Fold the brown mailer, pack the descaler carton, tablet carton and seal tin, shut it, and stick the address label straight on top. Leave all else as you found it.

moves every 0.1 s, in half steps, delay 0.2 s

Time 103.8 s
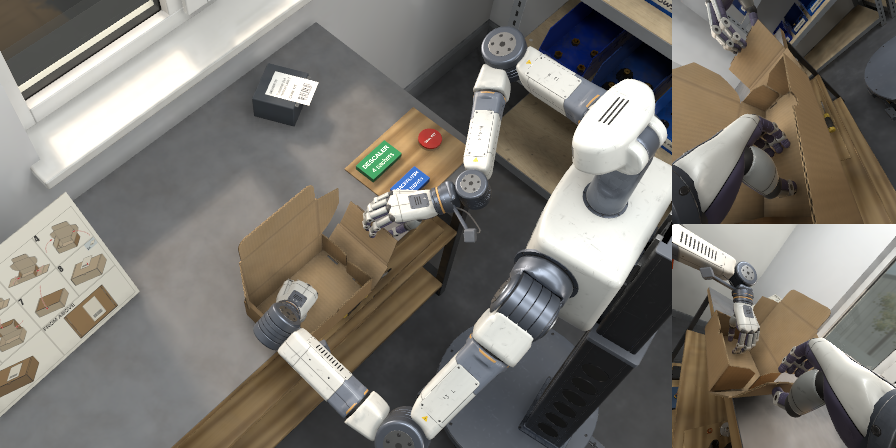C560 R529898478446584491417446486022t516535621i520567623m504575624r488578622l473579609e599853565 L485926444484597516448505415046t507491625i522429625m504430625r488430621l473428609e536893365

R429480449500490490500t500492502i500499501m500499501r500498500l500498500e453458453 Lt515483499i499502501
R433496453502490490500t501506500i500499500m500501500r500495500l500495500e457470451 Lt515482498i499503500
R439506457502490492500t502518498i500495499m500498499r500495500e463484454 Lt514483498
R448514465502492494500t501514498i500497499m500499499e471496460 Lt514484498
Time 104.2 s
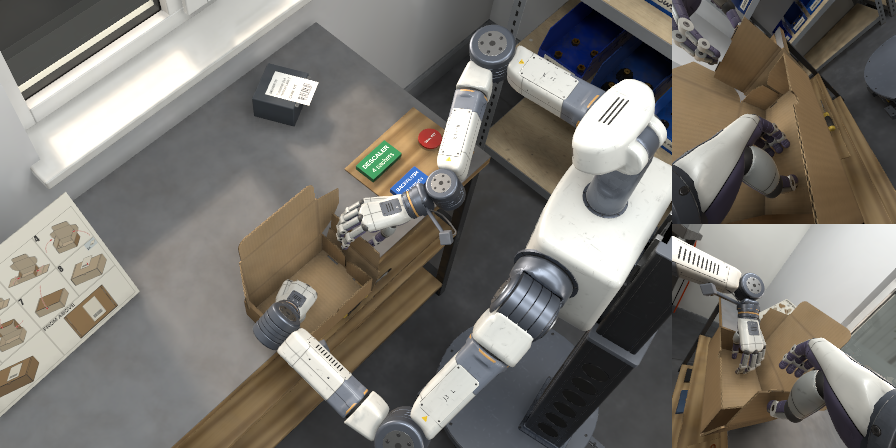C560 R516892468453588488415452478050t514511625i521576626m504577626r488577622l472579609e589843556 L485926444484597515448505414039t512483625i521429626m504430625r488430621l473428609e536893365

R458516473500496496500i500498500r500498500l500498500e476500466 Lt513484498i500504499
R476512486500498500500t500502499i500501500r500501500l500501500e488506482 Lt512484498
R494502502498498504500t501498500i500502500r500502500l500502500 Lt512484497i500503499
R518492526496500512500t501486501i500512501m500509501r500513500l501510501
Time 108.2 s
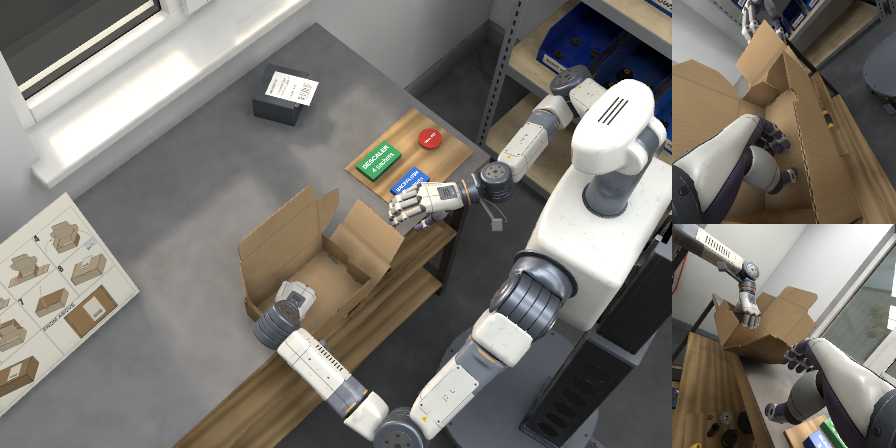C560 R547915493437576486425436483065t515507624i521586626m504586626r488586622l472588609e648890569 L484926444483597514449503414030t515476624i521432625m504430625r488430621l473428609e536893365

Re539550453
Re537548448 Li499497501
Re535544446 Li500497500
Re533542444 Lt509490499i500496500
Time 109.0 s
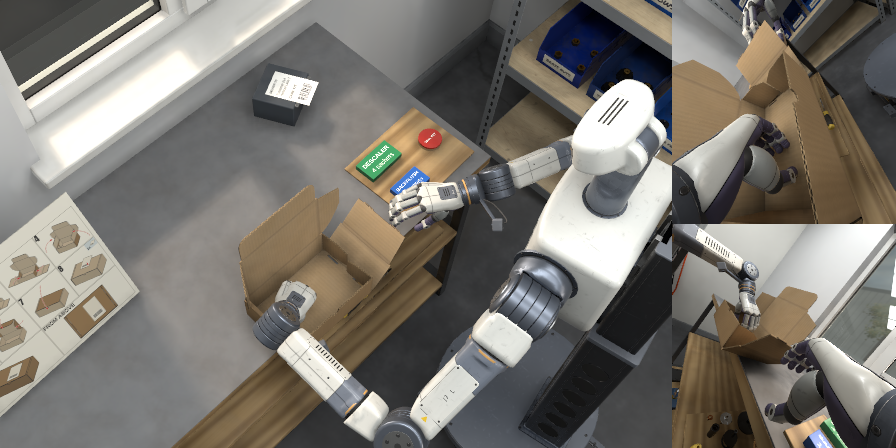C560 R547915494437576486425435484065t515507624i521586626m504586626r488586622l472588609e664910548 L484926444483598514449503414030t515475624i520429625m504430625r488430621l473428609e536893365

Re515524446
Lt508493500i501500501
hold
Lt508494500i500501500
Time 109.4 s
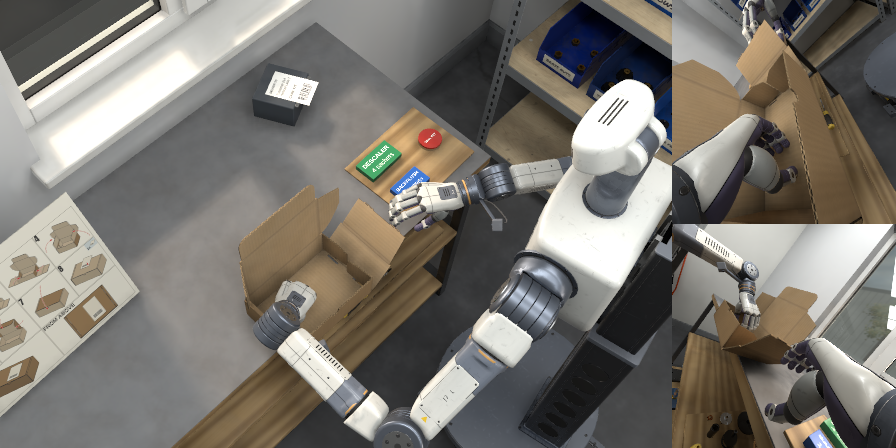C560 R547915493437576486425435484065t515507624i521586626m504586626r488586622l472588609e668917535 L484926444483597514449503414030t516474624i521429625m504430625r488430621l473428609e536893365

hold
R492500498500498500500 Lt507494499
R474494486498490502500 Li500501500
R452486469498482506500
R441476461498478506500 Lt507495499
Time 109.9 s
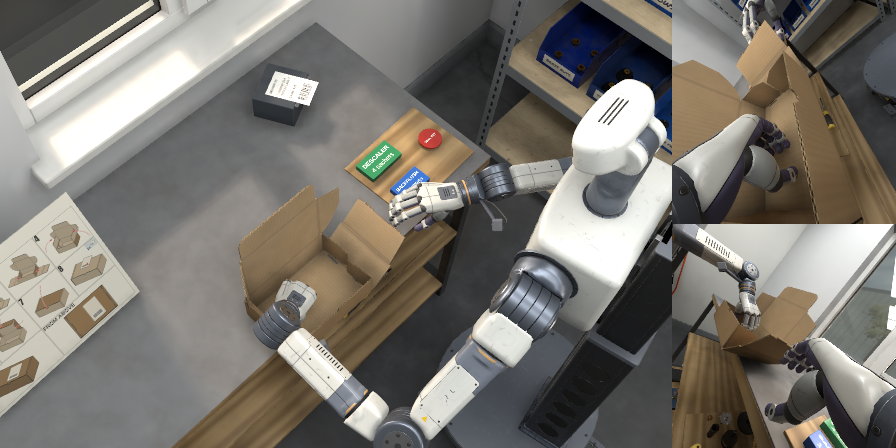C560 R547914493437576486426435483065t515507624i521586626m504586626r488586622l472588609e668917535 L485926444483597514449503414030t515475625i521430626m504430625r488430621l473428609e536893365

R441470459498476504500
R443468459498474502500
R441470459500472500500
R437480457500470500500
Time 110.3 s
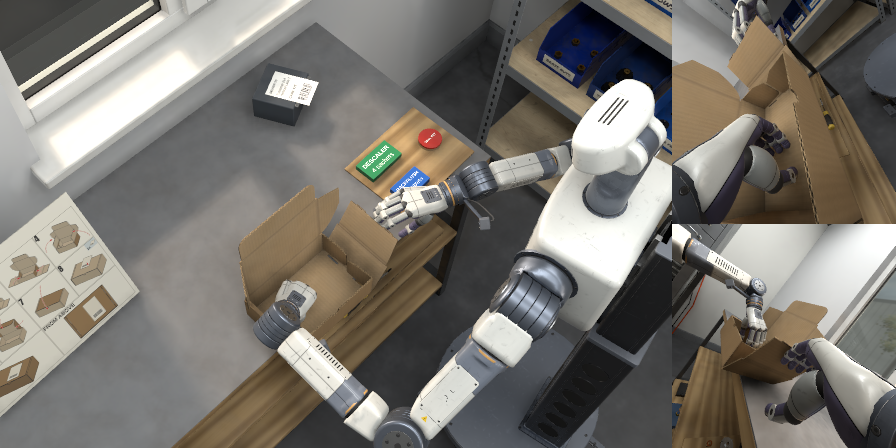C560 R536909485437573476432432473065t515507624i521586626m504586626r488586622l472588609e652915542 L485926444483598514449503414030t515475624i521431626m504430625r488430621l473428609e536893365

R437490455498470500500
R437502457500470498500
R439510459502470496500
R446516465508478490500
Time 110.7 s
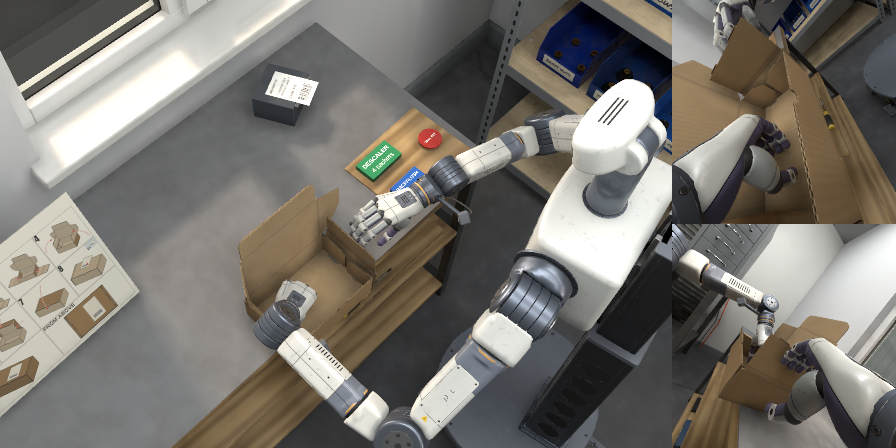C560 R524905476443573463439432460064t515507624i521586626m504586626r488587622l472588609e630904552 L485926444483598514449504414030t515476624i521431626m504430625r488430621l473428609e536893365

R454518471512486484500 Lt507495500
R466518476518490478500i500502499
R476516484524496474500t500505500i500496500m500497500r500496500l500496500
R484514488526500474500t500501500i499500500m500499500
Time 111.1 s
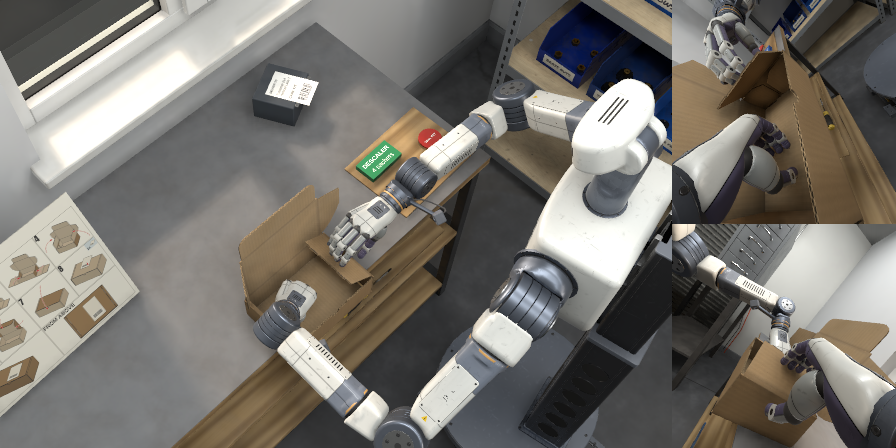C560 R514907468454578458443438446064t515507624i521586626m504585625r488587622l472588609e609886557 L485926444483598514449504414030t515476624i521431626m504430625r488430621l473428609e536893365

R488512492524500474500t500510500i500495500m500497500r500496500l500497500 Li500499499
R490512496522500476500t500516499i500492500m500495500r500495500l500496500
R492514498522500476500t500513499i500493500m500496500
R492516498522500476500t500510499m500495500r500495500l500495500 Li500500501
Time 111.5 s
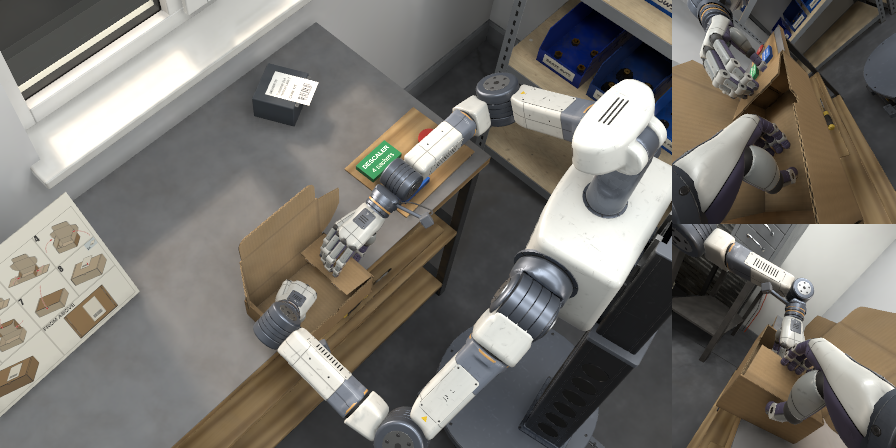C560 R511910466471591472435459436059t516510624i521584625m504583625r488583622l473584609e598878554 L485926444483598514449503414030t515476624i521431625m504430625r488430621l473428609e536893365

R490520496522500476500t500509499i500496499m500495499r500495500l500495500
R490524494524500476500t500510499i500495499m500494499r500495500l500495500
R492530496524500476500t500511499i500495500m500494500r500496500 Lt506495500
R492532496520500478500t500513499i500496500m500495500l500498500
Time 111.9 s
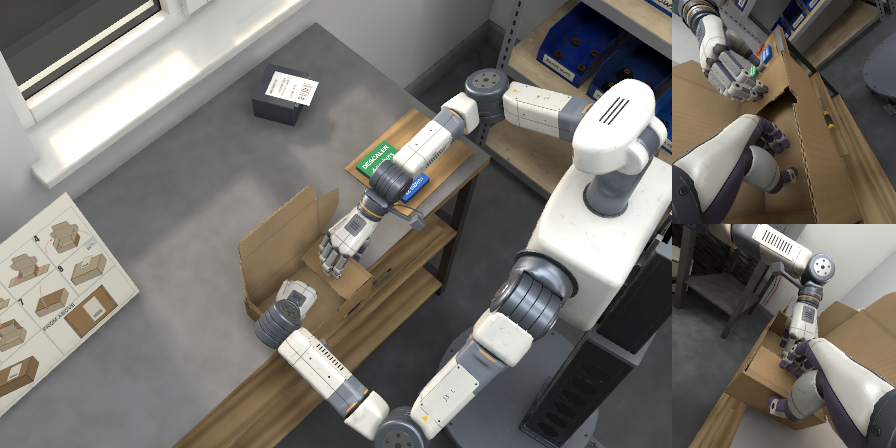C560 R512912466487598487430482431047t516516624i521577625m504580625r488577622l473578609e590870549 L485926444483598514449503414031t515476624i521430625m504430625r488430621l473428609e536893365

R494534498518500482500t501514498i500496500m500496500r500497500l500497500
R496534500512500488500t501515498i500496500m500496500r500497500l500496500
R496532500506500492500t501516497i500495499m500496499r500496500l500496500
R496532502t501517497i500495499m500495499l500497500
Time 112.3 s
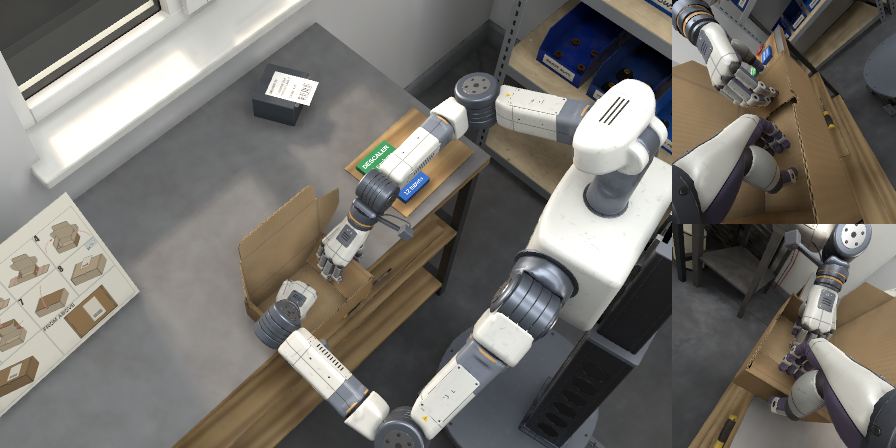C560 R512917466503600503428504430038t515520624i521572625m504574625r488572622l473575609e583865542 L485926444483597514449503414031t515476624i521430626m504430625r488430621l473428609e536893365

R498528500t501517496i500495499m500496499r500497500l500497500
R498526502502500498500t502518496i500495500m500496500
R498522502t502518496i500495500m500497500r500498500l500498500
R498520500502500498500t502518496i500494499m500497500r500497500l500497500
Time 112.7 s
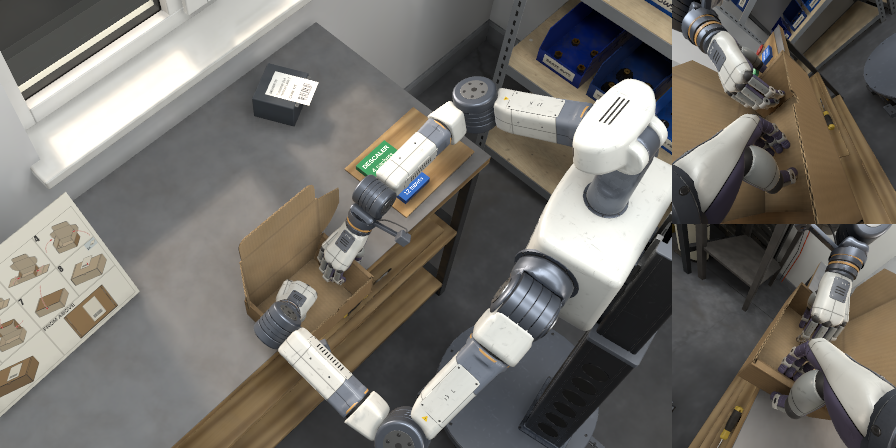C560 R513922467506600506428509431028t515525623i521567624m504568624r488568622l473570609e582867540 L485926444483597514449503414031t515476625i521431626m504430625r488430621l473428609e536893365

R498520502502500496500t502519495i500493498m500496499 Lt506494500i500500499
R500520504500498498500t502520494i500491498m501495499r500496499l500497500
R502520504498500500500t502521494i500490498m501494499
R504518506496500502500t502522493r500496499
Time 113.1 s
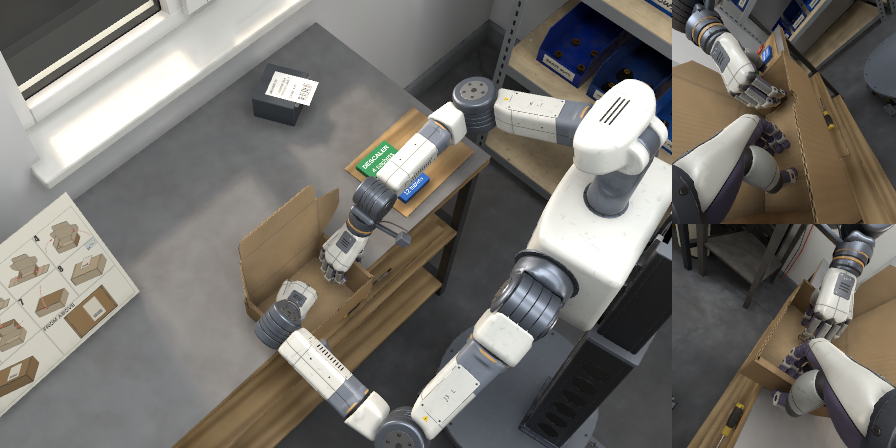C560 R513923468507599508428511431023t515528623i521566624m504567624r488566622l473567609e582866540 L485926444483597514449503414030t515476625i521431625m504430625r488430621l473428609e536893365

R506518508492500506500t502523493i499489497m500493498r500496499 Li500500501
R506518508486500510500t503522492i499487496 Lt507495499
R506516510482500516500t503522492m500491497r501494498
R506516510480500518500t503522492i500485495 Lt506496499
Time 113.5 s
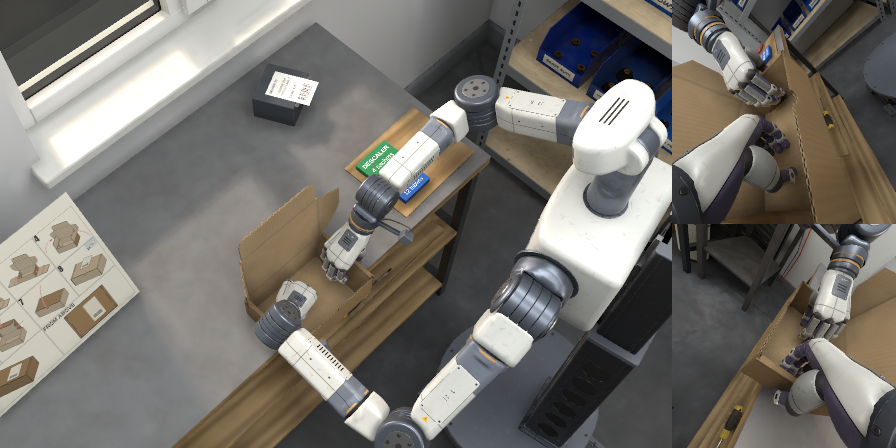C560 R514923468504600505428506430021t515531623i521566625m504567625r487566622l473565609e584868543 L485926444483597514449503414030t514475625i521430625m504430625r488430621l473428609e536893365

R506514510478500520500t503522492i500483495m501489496l500498500
R504512506478500520500
R502510504480500518500t503519493i499484494m500490496r500495498l500497500 Lt507495500i500499500
R498506500486500514500t503518493i499486495m500494499r500498500l500497500
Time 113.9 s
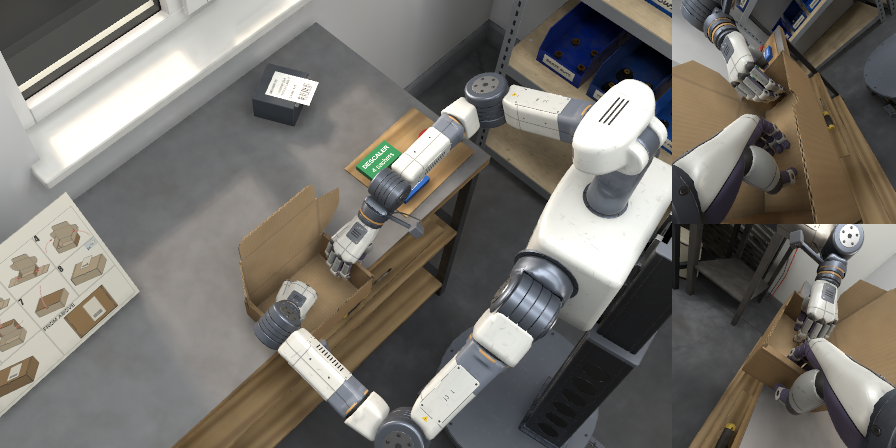C560 R515923469490599491429487431010t515538621i521563624m504563624r488564621l473565609e593874550 L485926444483598514449504414030t514476624i521431625m504430625r488430621l473428609e536893365

R496506500492500508500t503519492i499485494m500493498 Li500498500
R496506500496500504500t503520492i500484494r500497499
Rt504521491i500484493m500493497r500496499l501497499
R496506500498502502500t504522490i500483493m500492497l501496499
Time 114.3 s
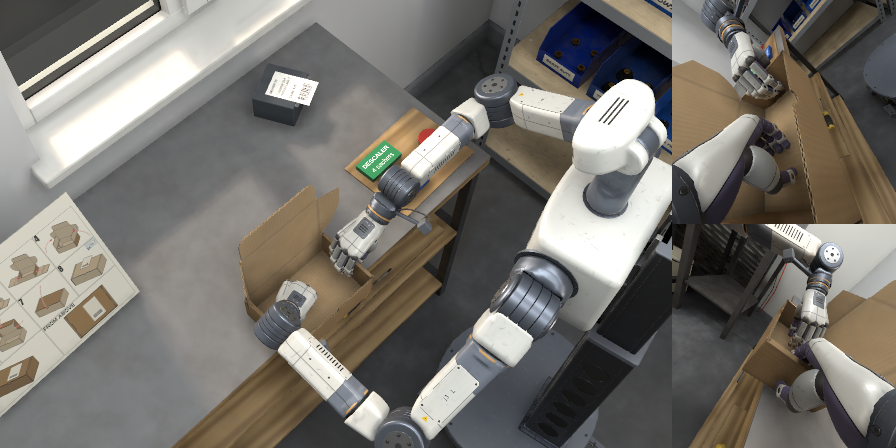C560 R516923470481596482431473432004t515541620i520559624m504560624r488561621l472563610e599879553 L485926444483598514449504414030t514476624i521431625m504430625r488430621l473428609e536893365

hold
Rt504523489i499482492m501491496r500495498
R496508498500502500500
R494508498508502490500 L502520502
